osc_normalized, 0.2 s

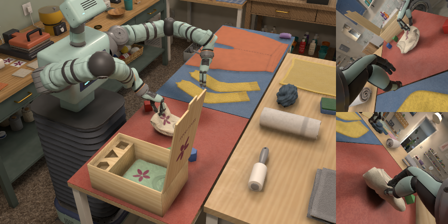R 423 27 83, 13 3 -99, 98 18 13, 2, tips 13 29 105, 18 43 106, 4 44 106. L 521 276 122, 3 -8 -100, -34 94 -9, 31, tips 13 -18 104, 18 -61 105, 3 -61 105. Base. Camera 1076 -1083 1004, -39 71 -58, 89 46 -3

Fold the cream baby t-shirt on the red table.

[0.048, 0.008, 0.089, -0.001, 0.012, 0.001, 1.00, 0.000, 0.000, 0.000, 0.000, 0.000, 0.000, 0.000, 0.000, 0.000, 0.000, 0.000, 0.000, 0.000, 0.000, 0.000, 0.24, 0.000, 0.000, 0.000, 0.000, 0.000, 0.000, 0.000, 0.000, 0.000, 0.000, 0.000, 0.000]
